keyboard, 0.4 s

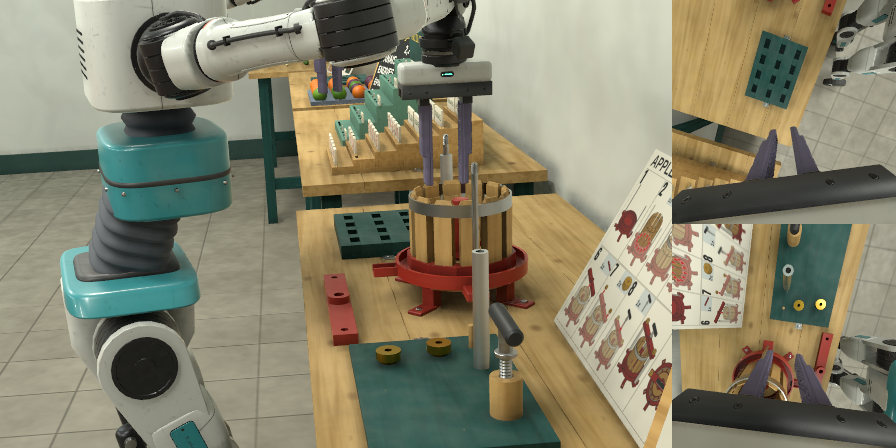R 146 309 1396, 0 100 3, -100 0 -6, 40. L -26 250 2049, 0 100 0, -86 0 -51, 25. Base. Camera 554, -1 26 97, 100 5 0

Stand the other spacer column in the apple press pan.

R> d14 f21 s89
